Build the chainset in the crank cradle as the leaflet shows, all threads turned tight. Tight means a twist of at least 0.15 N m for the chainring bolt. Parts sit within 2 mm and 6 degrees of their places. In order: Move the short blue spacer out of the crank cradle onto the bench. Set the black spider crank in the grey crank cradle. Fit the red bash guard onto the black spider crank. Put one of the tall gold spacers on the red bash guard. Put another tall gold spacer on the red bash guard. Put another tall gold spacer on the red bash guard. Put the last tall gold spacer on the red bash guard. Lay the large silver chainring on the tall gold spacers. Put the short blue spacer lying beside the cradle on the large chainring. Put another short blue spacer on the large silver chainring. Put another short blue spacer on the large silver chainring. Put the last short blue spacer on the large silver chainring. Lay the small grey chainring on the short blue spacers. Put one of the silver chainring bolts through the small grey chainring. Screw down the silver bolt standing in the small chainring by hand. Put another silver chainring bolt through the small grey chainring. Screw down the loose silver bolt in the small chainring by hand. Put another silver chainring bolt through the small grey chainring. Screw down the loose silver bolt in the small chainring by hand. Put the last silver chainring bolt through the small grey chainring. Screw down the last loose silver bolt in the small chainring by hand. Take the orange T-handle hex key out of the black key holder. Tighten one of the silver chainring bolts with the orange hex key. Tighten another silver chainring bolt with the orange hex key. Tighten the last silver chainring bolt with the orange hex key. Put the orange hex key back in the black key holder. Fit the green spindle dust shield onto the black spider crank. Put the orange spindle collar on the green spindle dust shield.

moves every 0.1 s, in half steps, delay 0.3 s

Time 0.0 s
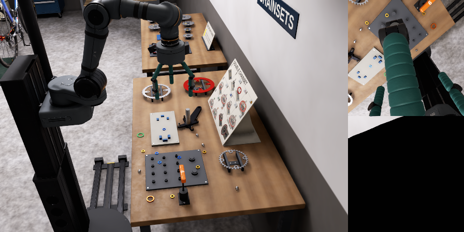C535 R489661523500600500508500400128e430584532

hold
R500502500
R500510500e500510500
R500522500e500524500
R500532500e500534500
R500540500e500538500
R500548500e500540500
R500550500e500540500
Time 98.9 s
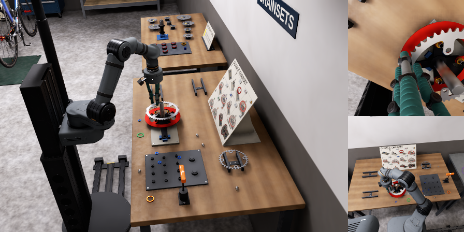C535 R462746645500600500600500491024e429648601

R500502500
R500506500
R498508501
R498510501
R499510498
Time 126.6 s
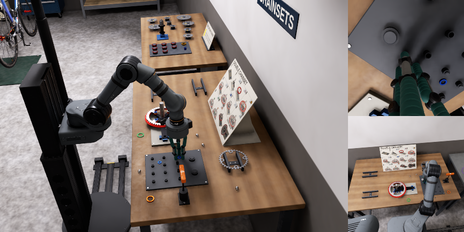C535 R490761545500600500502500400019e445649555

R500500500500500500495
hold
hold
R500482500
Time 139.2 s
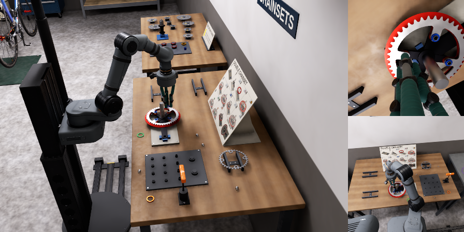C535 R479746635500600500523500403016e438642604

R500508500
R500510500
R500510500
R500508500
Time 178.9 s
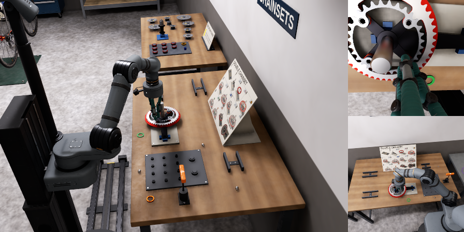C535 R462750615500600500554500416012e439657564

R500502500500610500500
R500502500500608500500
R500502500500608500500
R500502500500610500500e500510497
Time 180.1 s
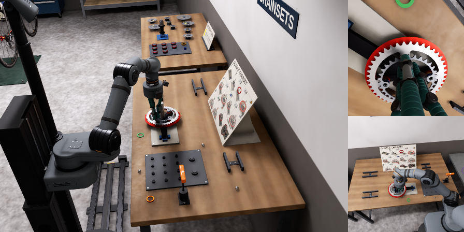C535 R462750615500600500406500534012e439659563

R500498500500496500500
R500498500500474500500
R500500500500448500500
R500500500500422500500
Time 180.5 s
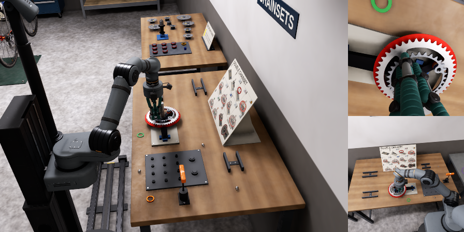C535 R462750615500600500409500542019e439659563

R500500500502402499500
R500500500502394499500
R500500500500392500500
R500500500500390500500
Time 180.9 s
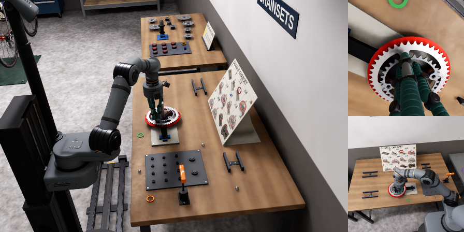C535 R462750615500600500401500487019e439658563

R500500500500390500500e500504497
R502500499502392499500
R502500499502392499500
R500500500500392500500
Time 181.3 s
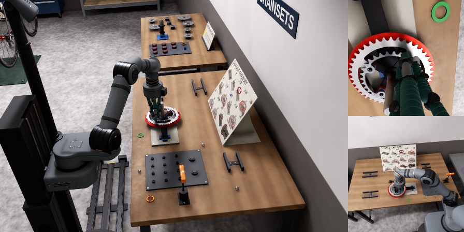C535 R462750615500600500434500425019e439658563

R498502501499392498500
R501500502502392499500
R500498500500392500500
R499500498500392500500
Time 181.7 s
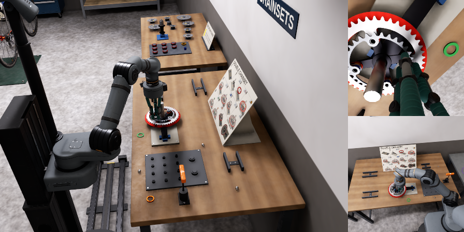C535 R462750615500600500521500402019e439657564

R498502501500392500500
R500500500500392500500
R500500500500392500500
R500500500502392499500
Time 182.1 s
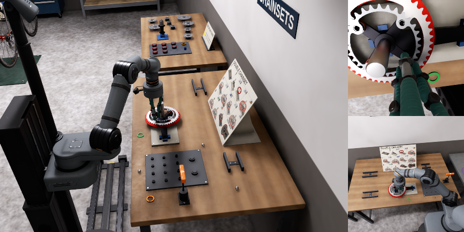C535 R462750615500600500580500440019e439656564

R500500500502392499500
R500500500499392498500
R500500500499392498500
R500500500500390500500
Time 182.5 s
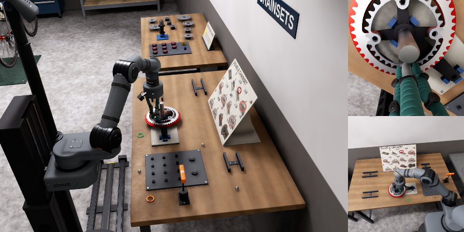C535 R462750615500600501596500529019e439656564

R500500500500390500500
R500500500502392499500e500506497
R500500500502392499500
R502500499500392500500
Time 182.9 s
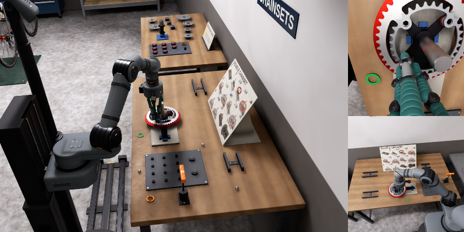C535 R462750615500600500553500585019e439655565

R500500500500400500500
R500500503500438500500
R500500500500478500500
hold
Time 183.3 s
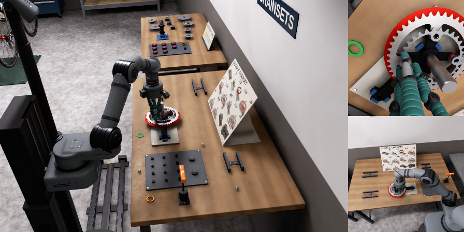C535 R462750615499600500465500594019e439656565

hold
R500500500502502499490
R500498500500504497500
R500498500500526500500
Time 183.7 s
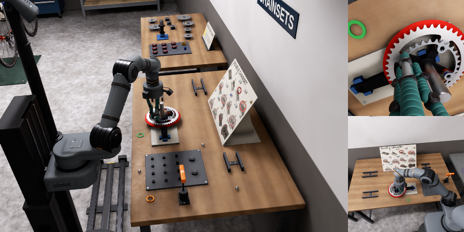C535 R462750615499600500456500590019e439656565

R500500500498552501500
R500500500498578501500
R500500500500598500500
R500500500500608500500
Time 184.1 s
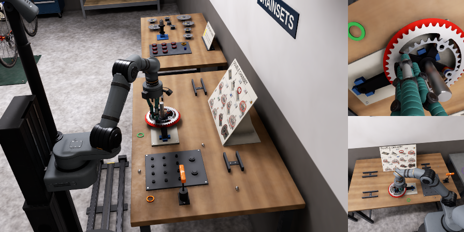C535 R462750615500600500475500597013e439656565

R500500500500608500500
R500500500500608500500
R500500500501608502500e504508499
R500500500500608503500
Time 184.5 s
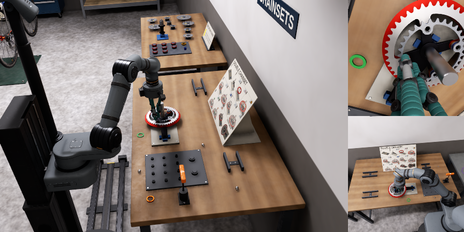C535 R462750615500600500551500586012e439655565

R500500500501608502500
R500500500500608500500
R500500500500608500500
R500500500498608501500
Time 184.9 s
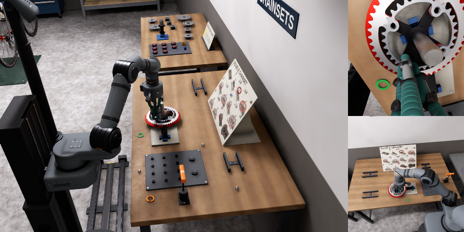C535 R462750615500600500595500531012e439656564

R500500500498610501500
R500500500500608500500e502508499
R500500500500608500500
R500500500501608502500
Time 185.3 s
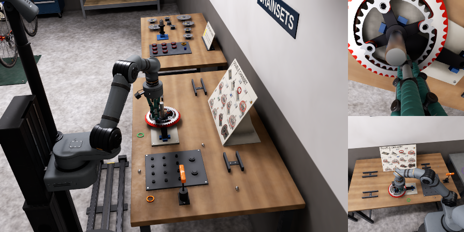C535 R462750615500600500587500451012e439656565

R500500500500608500500
R500500500500608500500
R500500500500608500500
R500500500500608500500
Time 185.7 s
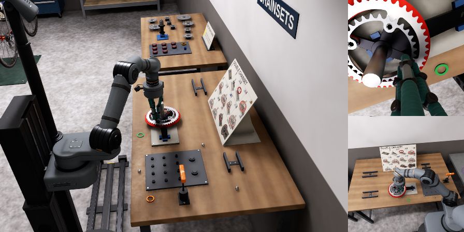C535 R462750615500600500523500403012e439657564

R500500500500608500500
R500500500500608500500e500510497
R500500500500608500500
R500500500500610500500
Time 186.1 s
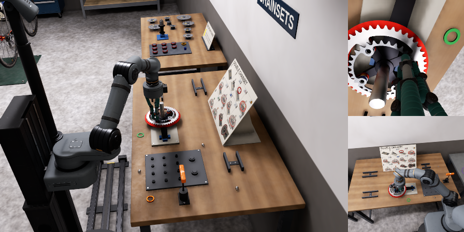C535 R462750615500600500436500423012e439657564

R500500500498610501500
R500500500498608501500
R500500500500600500510
R500500500500562500507
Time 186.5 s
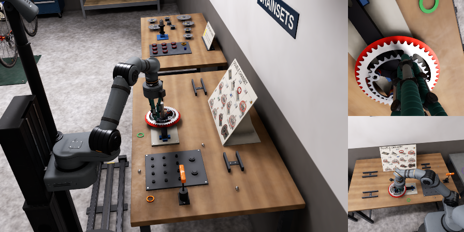C535 R462750615501600500401501485012e439659563

R500500500500522500500
hold
R500500500500494500500
R500500500500474500500
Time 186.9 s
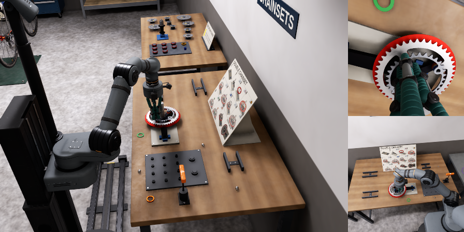C535 R462750615500600500410500543020e439659563

R500500500500448500500
R500500500500422500500
R500500500500402500500
R500500500500394500500
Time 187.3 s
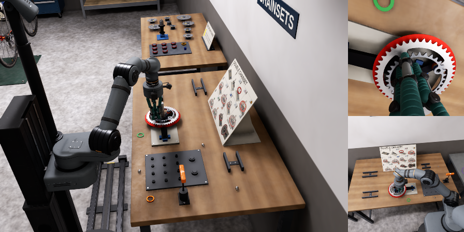C535 R462750615500600500405500530019e439659563

R500500500500392500500
R500500500502390499500
R500500500502390499500
R500500500500392500500e500504497
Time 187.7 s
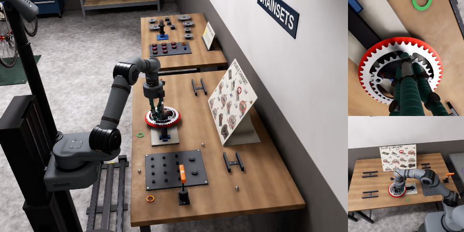C535 R462750615500600500414500449019e439658564

R500500500500392500500
R502500499500392500500
R500500500500392500500
R500500500500392500500
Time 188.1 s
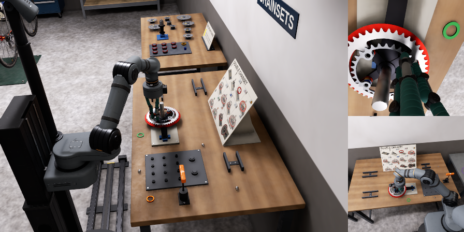C535 R462750615500600500480500402019e439658563

R500500500500392500500
R500500500502392499500
R500500500502392499500
R500500500500392500500
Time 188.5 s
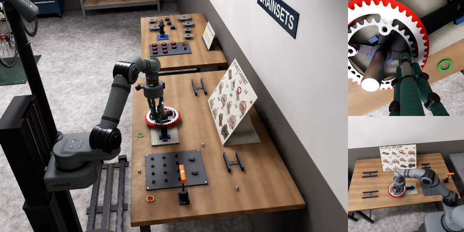C535 R462750615500600500558500419019e439657564

R500500500499392498500
R500502500499392498500
R500500500500390500500
R500500500500390500500
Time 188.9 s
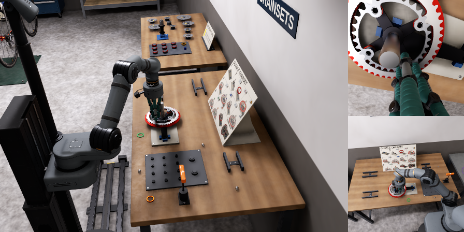C535 R462750615500600500597500478019e439656564

R500500500500392500500
R500500500500392500500
R500500500502392499500
R500500500502392499500
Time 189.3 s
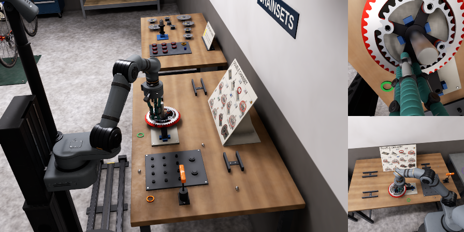C535 R462750615500600500582500557019e439656565

R499500498499392498500e499506498
R500500500499392498500
R500500500500400500500
R500500500500438500500
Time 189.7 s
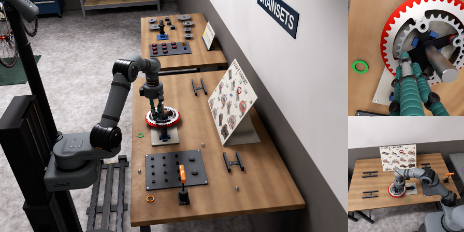C535 R462750615500600500504500600019e439656565

R500500500500478500500
hold
hold
R500500503500500500490
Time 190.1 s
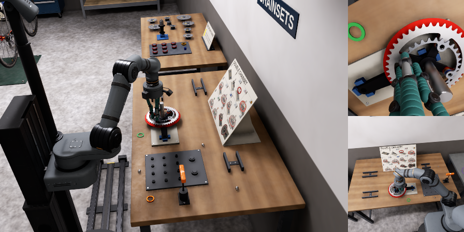C535 R462750615500600500457500590019e439656565

hold
R500500500
hold
hold
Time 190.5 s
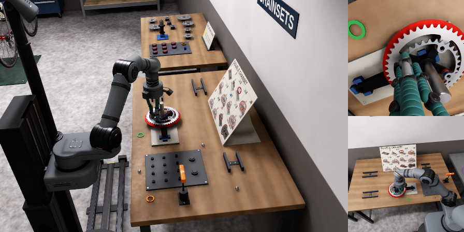C535 R462750615500600500456500590016e439656565

hold
R500500500500504500497
R500500500500526500497
R500500500500552500497
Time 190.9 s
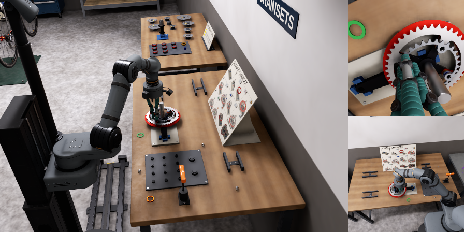C535 R462750615500600500457500590012e439656565

R500500500500578500500
R500500500500598500500
R500500500500606500500
R500500500500608500500
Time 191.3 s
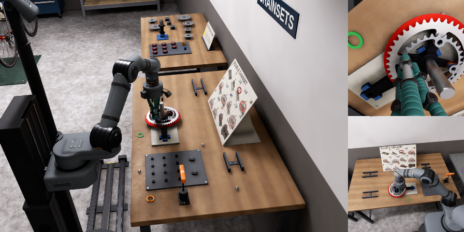C535 R462750615500600500502500600012e439656565

R500500500500608500500
R500500500500608500500
R500500500501608502500e503506497
R500500500501608502500
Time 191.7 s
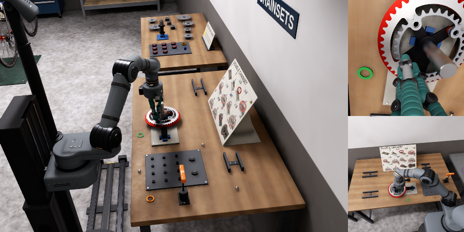C535 R462751615500600500567500574012e439656565

R500500500498610501500
R500500500498610501500
R500500500500608500500
R500500500500608500500
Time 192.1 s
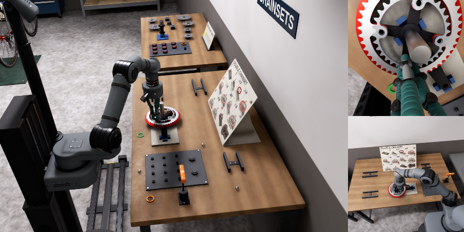C535 R462751615500600500600500500012e439656565

R500500500501608502500e502508493
R500500500501608502500
R500500500500608500500
R500500500500608500500
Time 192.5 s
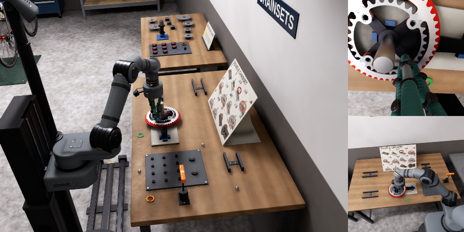C535 R462751615500600500560500420012e439657564

R500500500500608500500
R500500500500608500500
R500500500500608500500
R500500500500610500500
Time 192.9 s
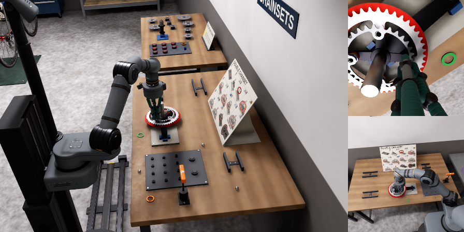C535 R462751615500600500482500402012e439657564

R500500500498608501500e502510499
R500500500498608501500
R500500500500608500500
R500500500500608500500
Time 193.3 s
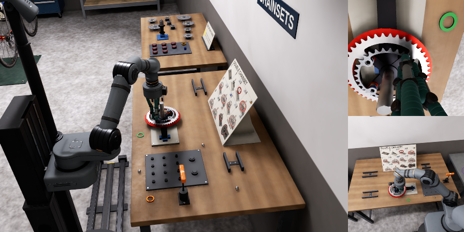C535 R462751615500600500416500446012e439658564

R500500500500608500500
R500500500500602500507
R500498500500564500500
hold
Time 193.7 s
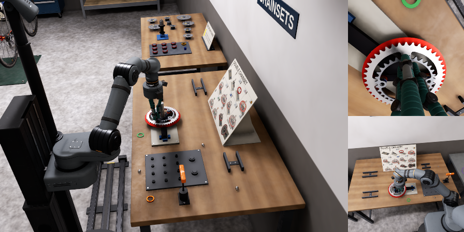C535 R462751615500600500403500525012e439659564

R500500500
R500502500500496500500
R500500500500474500500
R500500500500448500500
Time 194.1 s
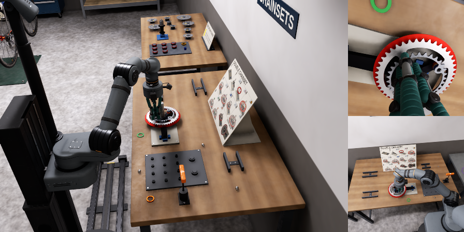C535 R462751615500600500409500542019e439659563

R500500500500422500500
R502500499500402500500
R500500500500392500500
R498500501502390499500
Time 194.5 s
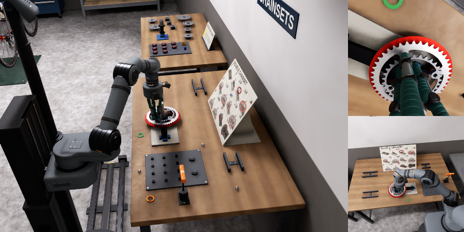C535 R462751615500600500400500507019e439659564

R500500500502392499500
R502500499500392500500e502502499
R502500499500392500500
R500500500500392500500
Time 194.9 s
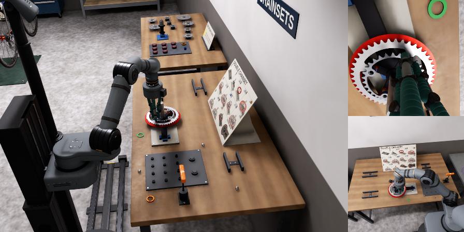C535 R462751615500600500427501432019e439657564

R500500500500392500500
R500500500500392500500
R500500500502392499500
R500500500502392499500
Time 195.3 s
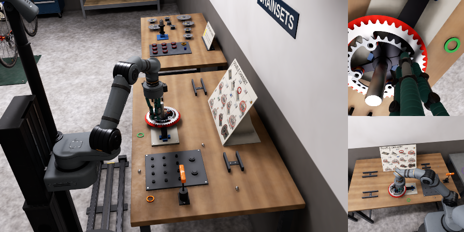C535 R462751615500600500511500401019e439657564

R498500501500392500500
R500500500500392500500
R500500500500392500500
R500500500499392498500
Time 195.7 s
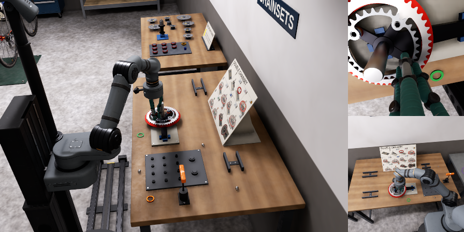C535 R462751615500600500574500433019e439657564

R500500500499392498500
R500500500500392500500
R500500500500392500500e500504497
R500500500502390499500
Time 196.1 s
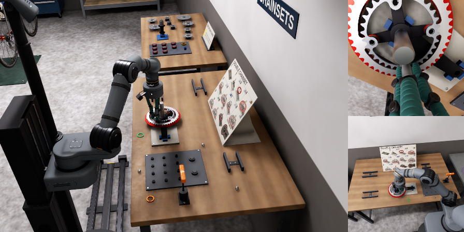C535 R462751615500600500600500509019e439656565

R500500500502390499500
R500500500500392500500
R500500500500392500500
R500500500500392500500
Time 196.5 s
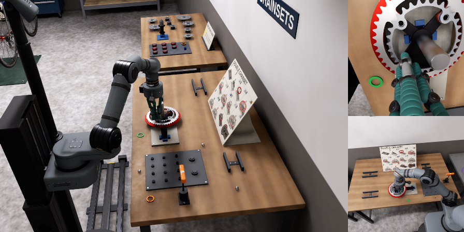C535 R462751615500600500561500579019e439656564

R500500500499392498500
R500500500499400498500
R500500500500438500500
R500500500
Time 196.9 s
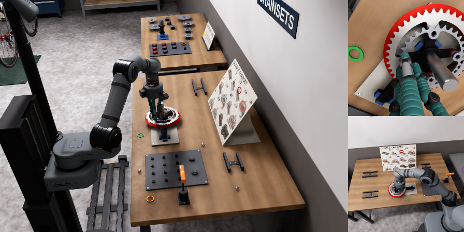C535 R462751615500600500474500596019e439656565

hold
R500500500500500500500
hold
hold
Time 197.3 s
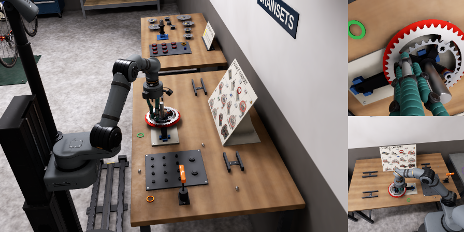C535 R462751615500600500457500590019e439655565

R500500500500500500490
hold
hold
hold
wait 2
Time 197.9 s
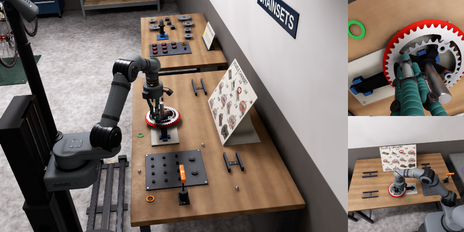C535 R462751615500600500457500590013e439655565

R500500500502504499496
R500500500502526499500
R500500500500552500500
R500500500498578501500
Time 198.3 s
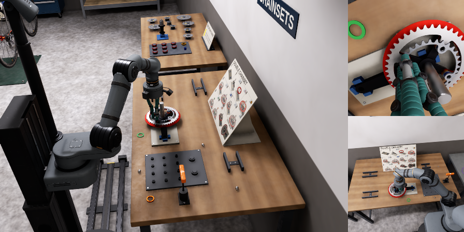C535 R462751615500600500460500592013e439655565

R500500500498598501500e502508499
R500500500500606500500
R500500500501608502500
R500500500501608502500
